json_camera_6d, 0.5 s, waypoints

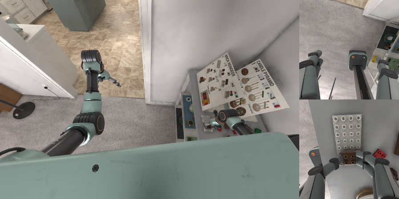R 450 204 808, 3 49 87, 100 3 -5, 27, tips 0 -22 145, 12 22 146, -12 22 146. L -280 -87 722, 0 50 87, 99 -9 5, 126, tips 0 75 145, 12 -74 147, -12 -74 147. Base. Camera 831, 0 -49 -87
{"right": {"position": [0.450, 0.204, 0.808], "rotation": [0.050, -0.871, 0.488, 0.998, 0.031, -0.047], "gripper": 0.027, "thumb": [0.000, -0.022, 0.145], "index": [0.012, 0.022, 0.146], "middle": [-0.012, 0.022, 0.146]}, "left": {"position": [-0.280, -0.087, 0.722], "rotation": [-0.105, -0.864, 0.493, 0.995, -0.091, 0.051], "gripper": 0.126, "thumb": [0.000, 0.075, 0.145], "index": [0.012, -0.074, 0.147], "middle": [-0.012, -0.074, 0.147]}, "base": [0.000, 0.000, 0.000]}

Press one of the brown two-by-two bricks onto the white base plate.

{"right": {"position": [0.450, 0.205, 0.808], "rotation": [0.050, -0.871, 0.489, 0.998, 0.032, -0.045], "gripper": 0.040, "thumb": [0.000, -0.028, 0.145], "index": [0.012, 0.028, 0.146], "middle": [-0.012, 0.028, 0.146]}, "left": {"position": [-0.281, -0.087, 0.722], "rotation": [-0.105, -0.864, 0.492, 0.995, -0.091, 0.051], "gripper": 0.126, "thumb": [0.000, 0.075, 0.145], "index": [0.012, -0.074, 0.147], "middle": [-0.012, -0.074, 0.147]}, "base": [0.000, 0.000, 0.000]}
